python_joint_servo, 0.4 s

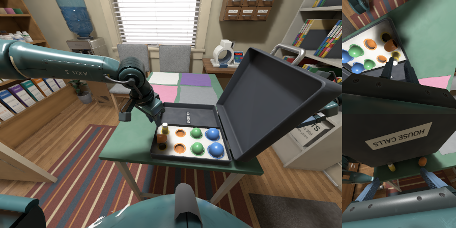R joints 76 68 -67 72 -47 93 -82, 479 -358 138, 1 77 -63, 100 -1 0, 110. L joints 117 38 -110 116 -82 67 -141, 429 101 111, 20 -14 -97, 59 81 0, 29. Torso joints 263. Base. Head 6 40. Camera 114 8 420, 76 7 -65, 10 -100 0
right.servo_j([1.319, 1.191, -1.166, 1.257, -0.826, 1.620, -1.436])
right.gripper.move(0.110)
left.servo_j([2.038, 0.670, -1.926, 2.032, -1.429, 1.174, -2.453])
left.gripper.move(0.029)
torso.move(0.263)
base.move(0.000, 0.000, 0.000)
head.move(0.098, 0.701)

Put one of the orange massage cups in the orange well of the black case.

left.servo_j([2.040, 0.516, -1.925, 1.943, -1.363, 1.310, -2.553])
left.gripper.move(0.048)
